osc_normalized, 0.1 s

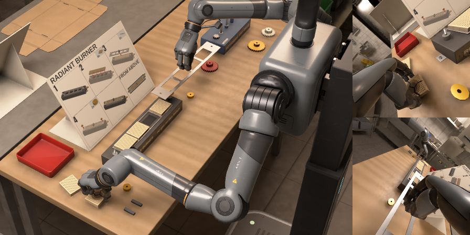R 510 -177 949, 0 0 -100, 5 100 0, 6, tips 17 35 123, 24 58 125, 6 57 124, -14 43 56. L 515 445 845, 1 -1 -100, -100 7 -1, 49, tips 17 -10 123, 26 -76 125, 6 -76 124, -14 -43 56. Camera -265 1338 2277, 35 -64 -69, -88 -48 0

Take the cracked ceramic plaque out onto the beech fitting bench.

[0.000, 0.000, 0.000, 0.000, 0.000, 0.000, 1.00, 0.000, 0.000, 0.000, 0.000, 0.000, 0.000, 0.000, 0.000, 0.000, 0.000, 0.000, 0.000, 0.001, -0.001, -0.021, 0.000, 0.000, 0.000, 0.28, 0.000, 0.000, 0.000, 0.000, 0.000, 0.000, 0.000, 0.000, 0.000, 0.000, 0.000, 0.000]
